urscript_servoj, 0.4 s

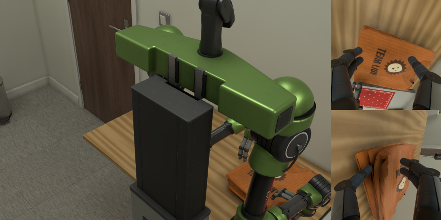R joints 11 -15 112 11 -99 -99, 358 -144 875, 0 78 -63, 0 63 78, 60, tips 0 -39 146, 12 39 147, -12 38 146. L joints -26 -4 123 -21 -84 -151, 447 86 967, 0 1 -100, 99 14 0, 100, tips 0 59 146, 12 -58 147, -12 -58 146. Torso joints 695. Base. Camera -716 -625 2109, 56 60 -58, 73 -68 0
servoj([0.1838, -0.2664, 1.9630, 0.1890, -1.7287, -1.7300]) # right
rq_move(133) # right
set_thumb([0.000, -0.039, 0.146]) # right
set_index([0.012, 0.039, 0.147]) # right
set_middle([-0.012, 0.038, 0.146]) # right
servoj([-0.4561, -0.0720, 2.1393, -0.3726, -1.4683, -2.6290]) # left
rq_move(54) # left
set_thumb([0.000, 0.059, 0.146]) # left
set_index([0.012, -0.058, 0.147]) # left
set_middle([-0.012, -0.058, 0.146]) # left
set_torso([0.695])
set_base([0.000, 0.000, 0.0000])

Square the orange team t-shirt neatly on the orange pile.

servoj([0.0382, -0.2955, 2.0124, 0.0047, -1.7157, -1.6102]) # right
rq_move(130) # right
set_thumb([0.000, -0.040, 0.146]) # right
set_index([0.012, 0.038, 0.147]) # right
rq_move(52) # left
set_thumb([0.000, 0.060, 0.146]) # left
set_middle([-0.012, -0.058, 0.147]) # left
set_base([0.000, 0.000, 0.0001])
